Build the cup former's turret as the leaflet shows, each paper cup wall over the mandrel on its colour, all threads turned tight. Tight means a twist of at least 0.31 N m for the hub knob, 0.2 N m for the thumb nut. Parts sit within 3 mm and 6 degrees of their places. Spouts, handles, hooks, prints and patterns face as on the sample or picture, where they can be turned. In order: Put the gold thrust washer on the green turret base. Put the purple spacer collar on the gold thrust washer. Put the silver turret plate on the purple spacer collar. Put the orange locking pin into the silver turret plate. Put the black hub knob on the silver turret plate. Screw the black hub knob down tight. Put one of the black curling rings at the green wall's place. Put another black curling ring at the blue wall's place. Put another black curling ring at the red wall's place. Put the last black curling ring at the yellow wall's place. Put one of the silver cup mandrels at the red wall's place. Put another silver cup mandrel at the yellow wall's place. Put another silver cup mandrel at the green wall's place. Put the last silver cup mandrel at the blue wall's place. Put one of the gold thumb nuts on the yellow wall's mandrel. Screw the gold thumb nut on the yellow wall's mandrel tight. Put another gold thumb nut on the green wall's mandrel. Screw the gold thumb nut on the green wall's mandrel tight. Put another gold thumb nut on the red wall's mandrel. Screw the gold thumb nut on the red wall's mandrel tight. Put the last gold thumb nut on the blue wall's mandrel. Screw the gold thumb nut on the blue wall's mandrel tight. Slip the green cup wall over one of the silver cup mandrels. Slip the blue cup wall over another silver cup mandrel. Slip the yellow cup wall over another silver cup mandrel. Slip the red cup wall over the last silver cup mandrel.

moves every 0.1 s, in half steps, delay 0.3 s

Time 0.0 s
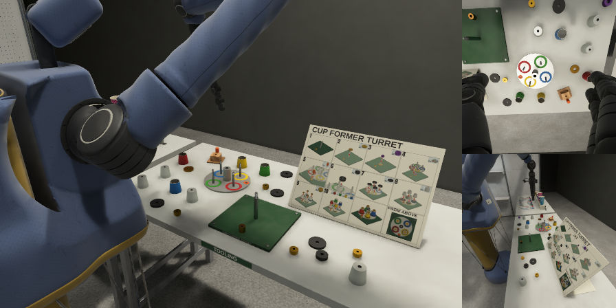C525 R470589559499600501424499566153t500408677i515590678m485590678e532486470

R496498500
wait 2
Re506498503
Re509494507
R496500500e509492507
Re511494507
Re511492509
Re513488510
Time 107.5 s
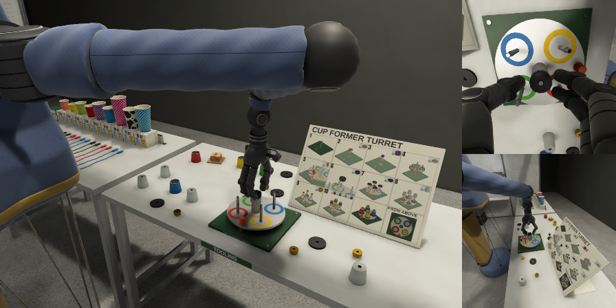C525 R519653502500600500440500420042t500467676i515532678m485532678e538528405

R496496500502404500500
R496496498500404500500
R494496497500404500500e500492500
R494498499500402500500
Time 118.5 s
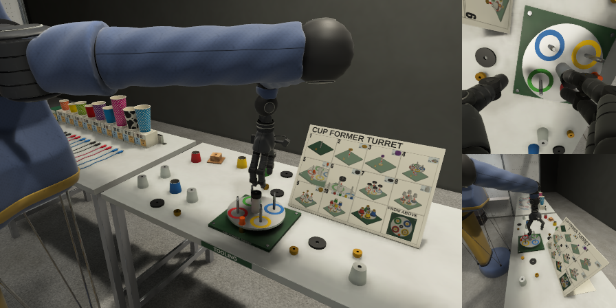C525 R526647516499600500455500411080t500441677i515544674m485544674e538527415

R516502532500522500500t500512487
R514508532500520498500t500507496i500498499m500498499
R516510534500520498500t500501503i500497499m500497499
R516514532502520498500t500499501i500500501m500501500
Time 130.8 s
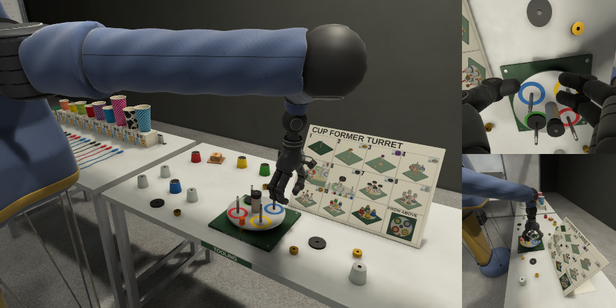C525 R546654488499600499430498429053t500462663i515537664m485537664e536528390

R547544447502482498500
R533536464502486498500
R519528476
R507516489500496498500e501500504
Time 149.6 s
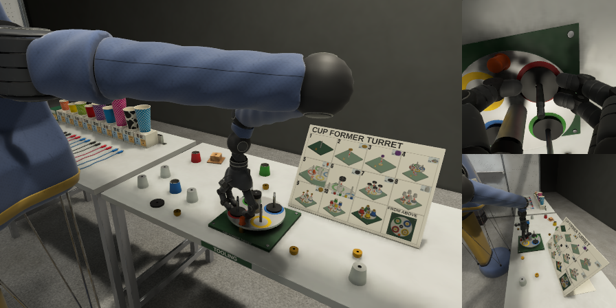C525 R502674498498600501434498575046t500465660i515533660m485533660e538541407

hold
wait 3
R498500500
hold
hold
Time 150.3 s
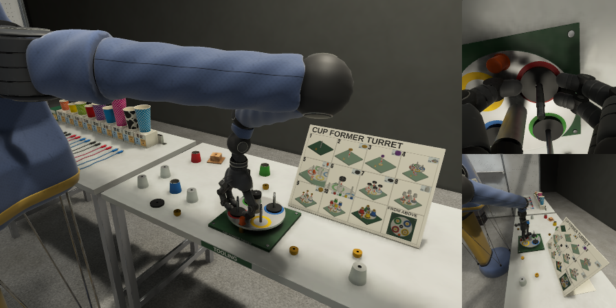C525 R502674498499600501434498575046t500465660i515533660m485533660e538541407

Rt500504499i500496499m500496499
Rt500501500i500499500m500499500
R496498500t500499501i500501500m500501500
Rt500498504i500502501m500502502
Ri500503502m500503503
R498498500
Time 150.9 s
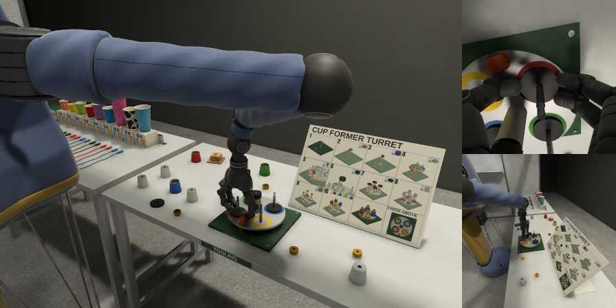C525 R503674498499600501434498575046t500464659i515533660m485533660e538542407

Rt500498503m500501501
Rt500497502
hold
R498500500t500497501
R498496500t500497500
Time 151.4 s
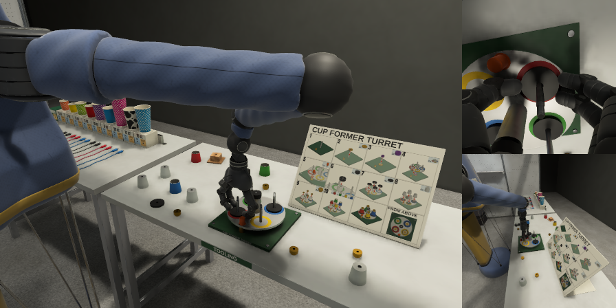C525 R502673499499600501434498575049t500464662i515536662m485536663e538541407

R496490500t500498499
R496484500t500499498
R498476500t500501500i500501502m500501501
R498468498t500500502
R496450500t500500501
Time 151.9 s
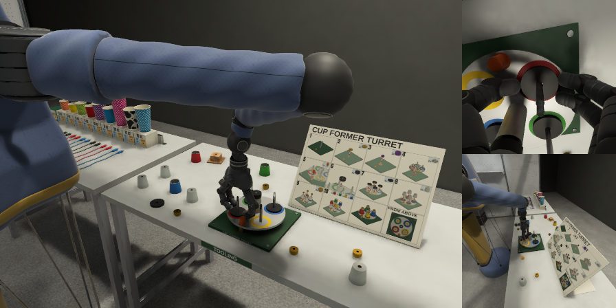C525 R502672499499600501433498575052t500462661i515536662m485536663e538541407

R492432503t500499501e499474490
R479424507500498500500e500470500
R464430516500496500500e502470512
R443450523498494500500
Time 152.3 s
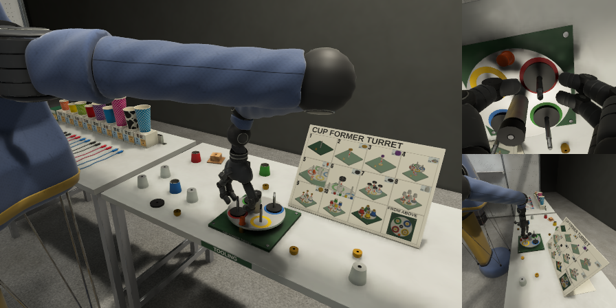C525 R502664499499600502434498575053t500462662i515537664m485537663e538539405

R425472533498492500500
R413498537498492500500
R408514539500492500500e499506591
R404520538500490500500
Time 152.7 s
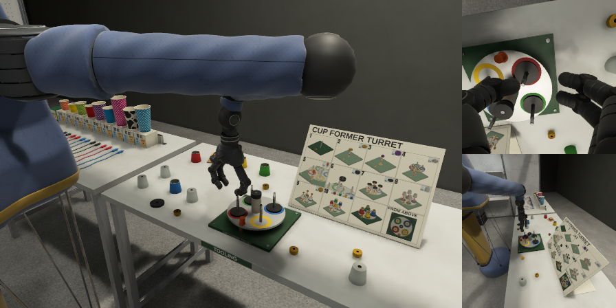C525 R493652502499600502431498572053t500461663i515537664m485537663e538533409

R404522540500490500500e490492612
R404524538500490500500e484498613
R404522540500490500500e480512608
R404522540500490500500
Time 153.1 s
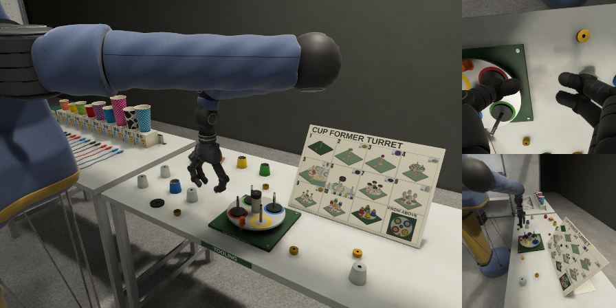C525 R474655511499600501426499568053t500461663i515537664m485537663e538534429

R407524537500492500500
R406520539500492500500
R404522540500490500500e459526606
R404524540500490500500
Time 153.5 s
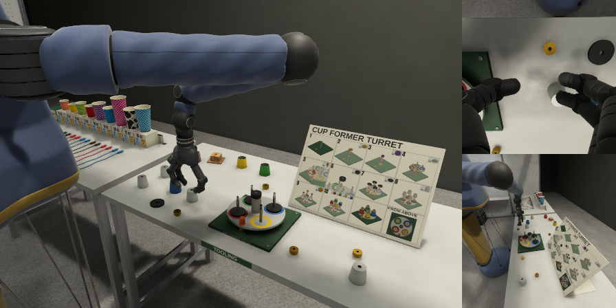C525 R455661520500600500422500562053t500461663i515537664m485537663e533536455

R408526539500490500500
R421528532502492500500
R438526525502494500500
R462522513
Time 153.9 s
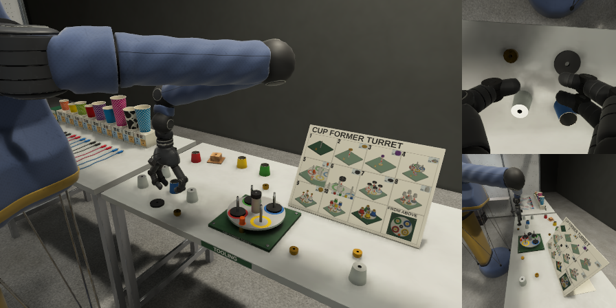C525 R435666528500600500418500557053t500461663i515537664m485537663e524541479

R479518507
R492508503
hold
hold
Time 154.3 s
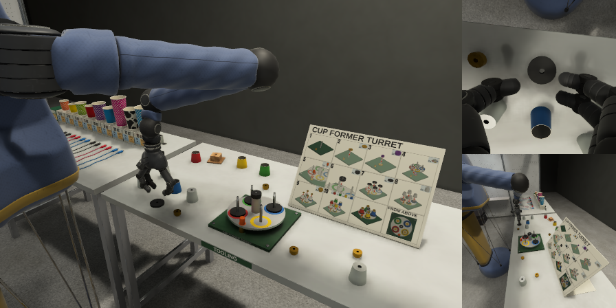C525 R424672533500600500416500554053t500461663i515537664m485537663e515548492

hold
R494506497e500498500
R495514495500498500500e498510498
R493526495e499522496
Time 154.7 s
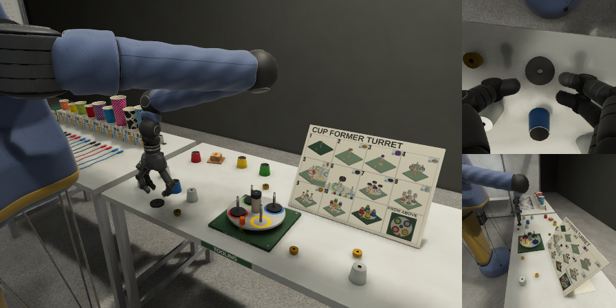C525 R424673533500600500416500554053t500461663i515537664m485537663e515550493

R493536493
R495538493
R496530498
R496518500
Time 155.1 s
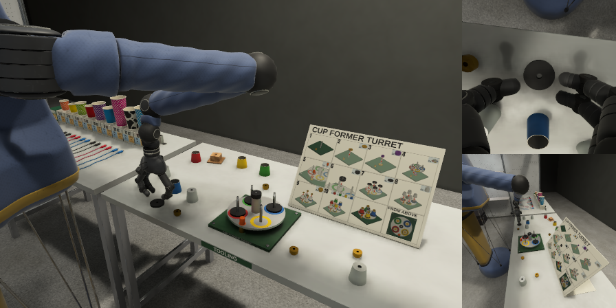C525 R423677532500600500415500553053t500461663i515537664m485537663e514551494

R498508500
hold
hold
hold
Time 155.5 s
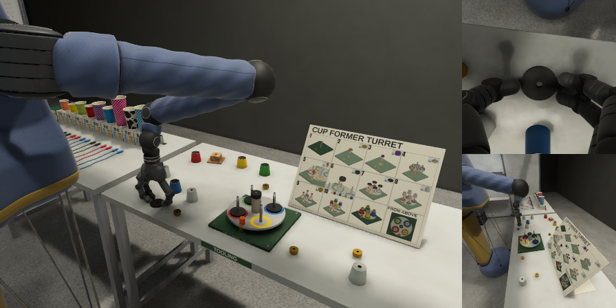C525 R423683532500600500415500553053t500461663i515537664m485537663e513557493

Rt500509496i500492496m500491497
R496500500t500502499i500499500m500499500
Rt500502499i500499500m500499500
Rt500497501i500502500m500503500
Rt500500501i500499499m500500499
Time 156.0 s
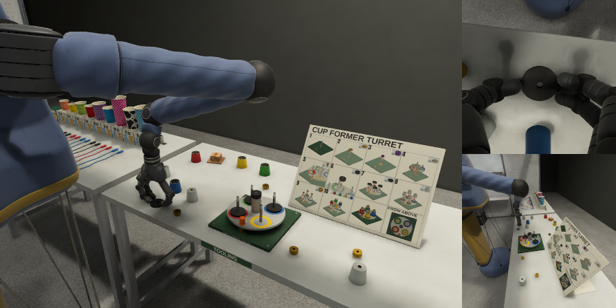C525 R423684532500600500415500553045t500465661i515533662m485533662e514557493

Rt500501500i500499498m500498498
R498498500t500503499i500498498
hold
R498498500m500499499
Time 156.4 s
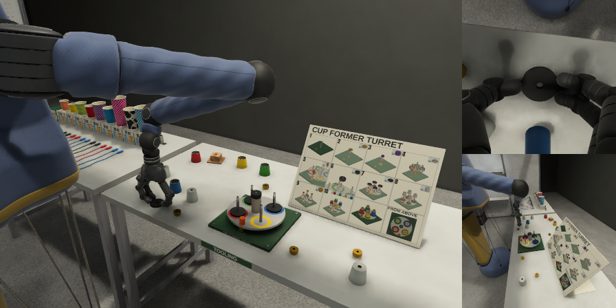C525 R423684532500600500415500553047t500464661i515534662m485534662e513557493

Rt500502499i500498499
Rt500503497i500497498m500497498
hold
R498496500t500504497i500496498
R498494500t500505497m500496498
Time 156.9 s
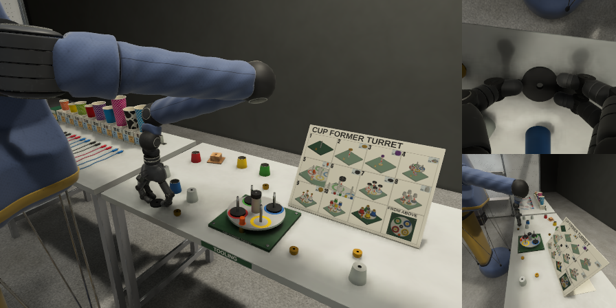C525 R423684532500600500415500553046t500465661i515534661m485533661e513557493

R498492500i500495498
R496488500t500506498m500495498
R498486500
R502484496
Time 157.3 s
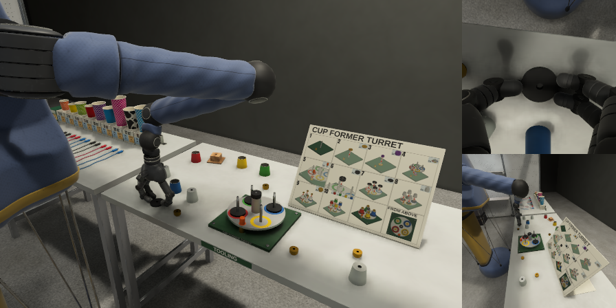C525 R423684532500600500415500553046t500465659i515533660m485533660e514557493

R511480491t500505498
R528470483
R545464475e537462448
R567460464
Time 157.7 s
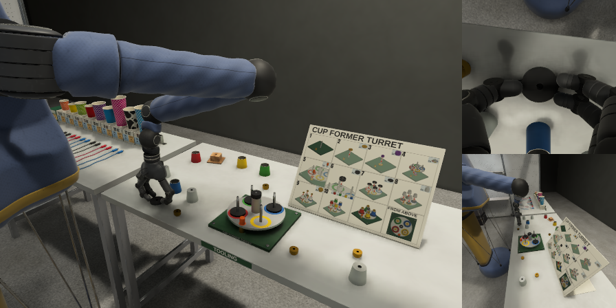C525 R423681532500600500415500553046t500465659i515533660m485533660e514556492

R582460458
R591460453
R593462453e549456385
R593462453
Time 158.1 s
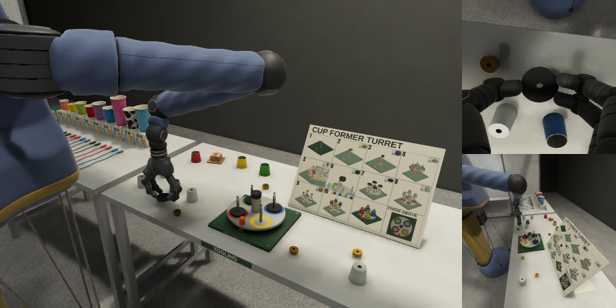C525 R433674527500600501415499553046t500465659i515533660m485533660e521548482

R590462455498500498500
R591462453
R591462453e523470378
R591462453e519466377
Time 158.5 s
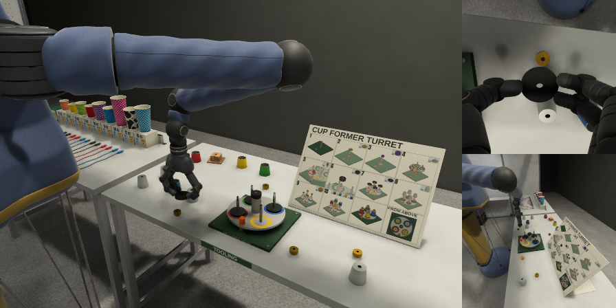C525 R453667517499600501415499553046t500465659i515533660m485533660e532540457

R592462455e513470381
R593464453e505480380
R593468451e500486385
R595472451
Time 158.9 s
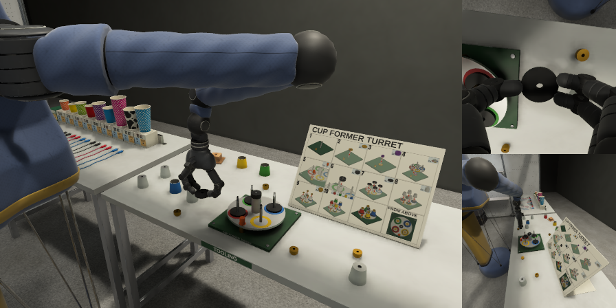C525 R473659507500600501415500553046t500465659i515533660m485533660e538533432

R595476453
R595482451e488492402
R593486453
R582492458
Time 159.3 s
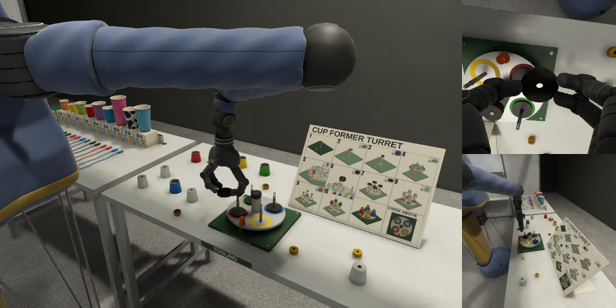C525 R494652497500600501415500553046t500465659i515533660m485533660e538529407

R565498466
R541502479
R519504490
R506502497
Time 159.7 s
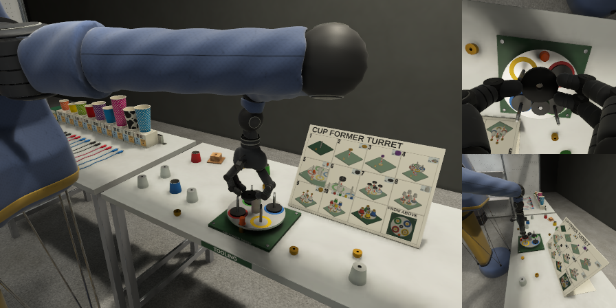C525 R514650487500600500415499553046t500465659i515533660m485533660e535528389

R500498498
Rt500505500i500494498m500494498
hold
hold
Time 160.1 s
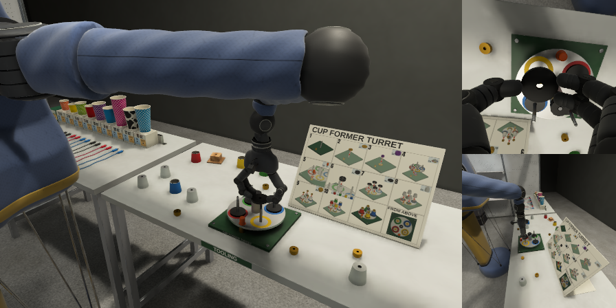C525 R520651484500600500415500553046t500465659i515533660m485533660e535529384

R498502502
R500506504
R501510504500500502500
R501514506502500502500
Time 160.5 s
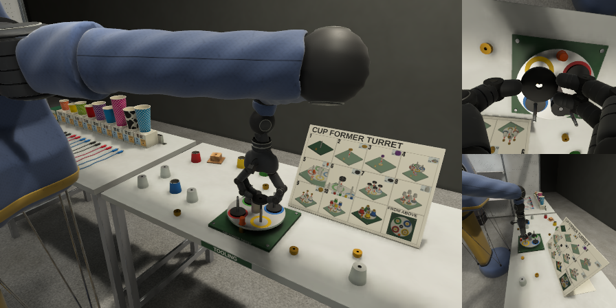C525 R520651483500600500415500553046t500465660i515533660m485532660e534529384

R501516506502500502500
R500516504
R498518502
R496520500
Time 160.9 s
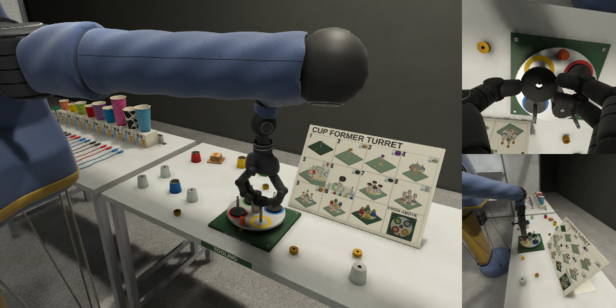C525 R521654484499600500415499553046t500465660i515533660m485532660e535530385

R496526500e503502506
R498532500
R498540500
R498546500
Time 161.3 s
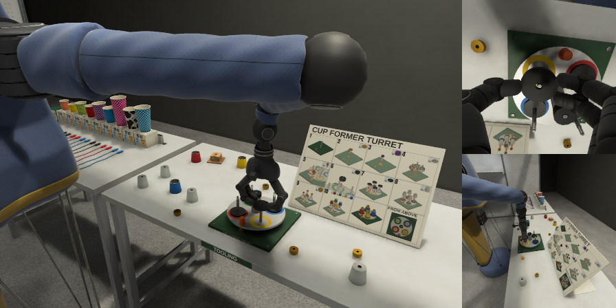C525 R521659485499600500415499553046t500465660i515533660m485532660e535531387

R496544500
R496534500
R496520500
R496508500
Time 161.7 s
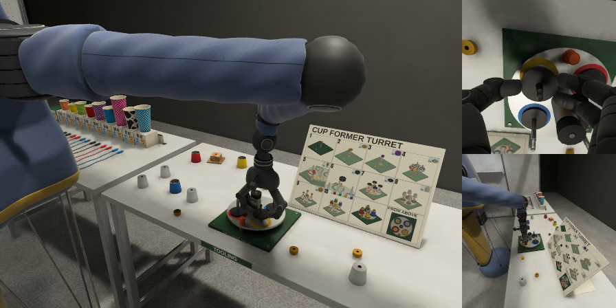C525 R522668485499600500415499553045t500465660i515533660m485532660e536533390

hold
R498500498
hold
hold
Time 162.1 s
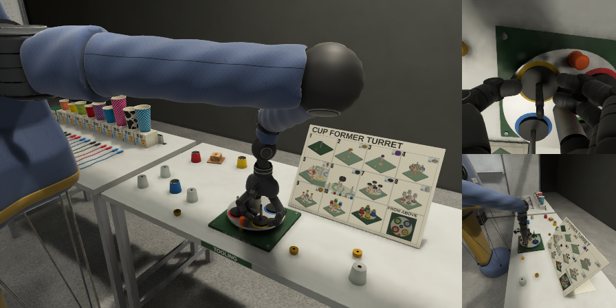C525 R521673485499600500415499553045t500465660i515533660m485531660e536535392

R498498500
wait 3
Rt500505498i500496499m500496499
Rt500502499i500498499m500499499
Rt500500501i500501500m500501500
R496498498t500498503i500502500m500502500
Rt500497505i500503503m500503502
R496498500
hold
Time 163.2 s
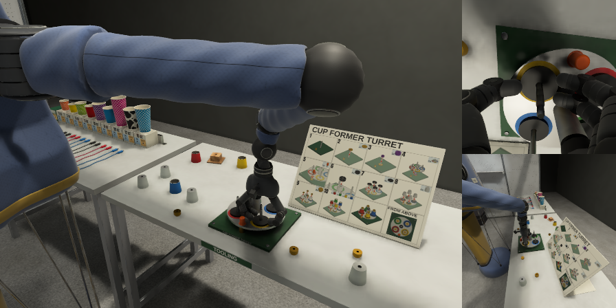C525 R522673485499600501415499553046t500464660i515533660m485532659e536535392

Rt500497502
Rt500497501
hold
R498498498t500498500
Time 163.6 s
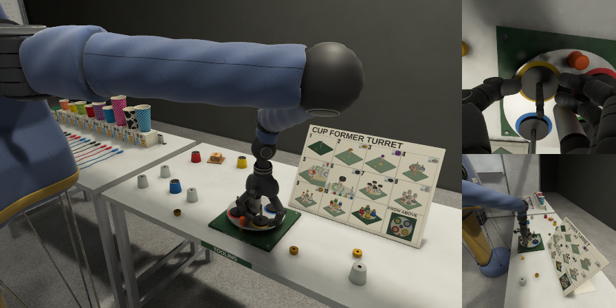C525 R521673485499600501415499553050t500463663i515536663m485535661e536535392

R498492498t500498499
R496486500t500499498
R496478500t500500499i500501501m500502502
R496472500
R498456500t500500501m500502502
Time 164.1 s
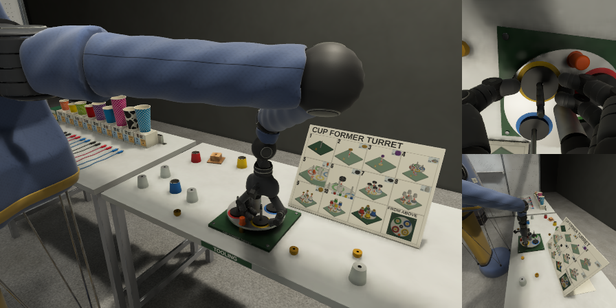C525 R522672485499600501415499553052t500462662i515536663m485535661e536535391

R498438500
R498426500498500498500
R496426500e498476488
R496442501e497480494
